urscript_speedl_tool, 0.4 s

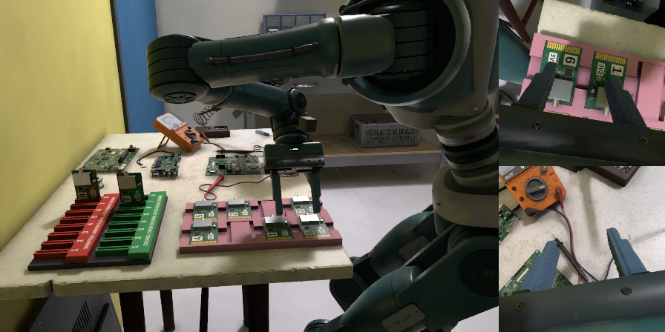R -21 274 1257, -56 72 41, 61 2 80, 58. L 83 343 735, 5 79 -61, -100 0 -7, 59. Base. Camera 1116, -1 33 94, 100 2 0

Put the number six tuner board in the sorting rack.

speedl(in_tool([0.000, 0.000, 0.000, 0.00, 0.00, 0.00]), a=5) # right
rq_move(121) # right
speedl(in_tool([0.007, -0.062, 0.013, 0.01, 0.26, -0.02]), a=5) # left
rq_move(119) # left
set_base([0.000, 0.000, 0.000])
